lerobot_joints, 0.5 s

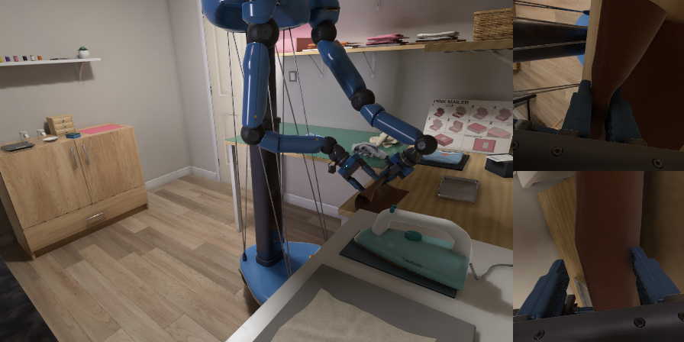R joints -47 -15 98 -51 -52 -20, 431 -34 883, 82 -1 -58, -58 1 -82, 72. L joints -15 35 37 10 -110 -75, 443 78 865, -64 1 -77, 77 -1 -64, 20. Torso joints 786. Base. Camera 831 -1129 1380, -63 69 -36, 76 65 -6
{"right_j1.pos": -47.5, "right_j2.pos": -15.2, "right_j3.pos": 97.6, "right_j4.pos": -50.6, "right_j5.pos": -52.1, "right_j6.pos": -20.3, "right_grip.pos": 76, "left_j1.pos": -15.4, "left_j2.pos": 34.7, "left_j3.pos": 36.6, "left_j4.pos": 9.9, "left_j5.pos": -110.1, "left_j6.pos": -75.3, "left_grip.pos": 21, "t1.pos": 786.3, "forward.pos": 0.0, "left.pos": 0.0, "turn_left.pos": 0.0}

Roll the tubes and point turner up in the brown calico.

{"right_j1.pos": -52.7, "right_j2.pos": -13.1, "right_j3.pos": 80.5, "right_j4.pos": -88.9, "right_j5.pos": -51.0, "right_j6.pos": 17.3, "right_grip.pos": 76, "left_j1.pos": -15.4, "left_j2.pos": 34.7, "left_j3.pos": 36.6, "left_j4.pos": 9.9, "left_j5.pos": -110.1, "left_j6.pos": -75.3, "left_grip.pos": 18, "t1.pos": 786.3, "forward.pos": 0.1, "left.pos": 0.0, "turn_left.pos": 0.0}
